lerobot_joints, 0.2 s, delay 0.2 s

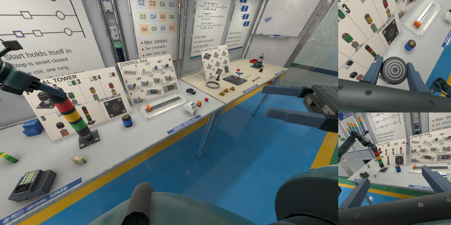R joints -44 47 80 140 -45 60 -32, 284 -295 343, 65 74 -14, 75 -66 -4, 110. L joints 77 61 -51 89 -86 81 -15, 558 320 277, 46 -41 -79, -66 -76 1, 49. Torso joints 352. Base. Camera 112 -17 490, 75 -15 -64, -19 -98 0
{"right_j1.pos": -43.8, "right_j2.pos": 47.3, "right_j3.pos": 79.9, "right_j4.pos": 140.2, "right_j5.pos": -44.7, "right_j6.pos": 59.6, "right_j7.pos": -31.9, "right_grip.pos": 100, "left_j1.pos": 77.1, "left_j2.pos": 61.3, "left_j3.pos": -50.6, "left_j4.pos": 88.8, "left_j5.pos": -86.2, "left_j6.pos": 81.5, "left_j7.pos": -15.3, "left_grip.pos": 44, "t1.pos": 352.3, "forward.pos": 0.0, "left.pos": 0.0, "turn_left.pos": 0.0}

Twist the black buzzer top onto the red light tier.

{"right_j1.pos": -43.8, "right_j2.pos": 47.6, "right_j3.pos": 79.9, "right_j4.pos": 140.3, "right_j5.pos": -44.8, "right_j6.pos": 59.4, "right_j7.pos": -31.6, "right_grip.pos": 100, "left_j1.pos": 79.6, "left_j2.pos": 53.4, "left_j3.pos": -49.4, "left_j4.pos": 69.6, "left_j5.pos": -75.7, "left_j6.pos": 95.4, "left_j7.pos": -50.7, "left_grip.pos": 35, "t1.pos": 352.2, "forward.pos": -0.1, "left.pos": 0.1, "turn_left.pos": 0.0}
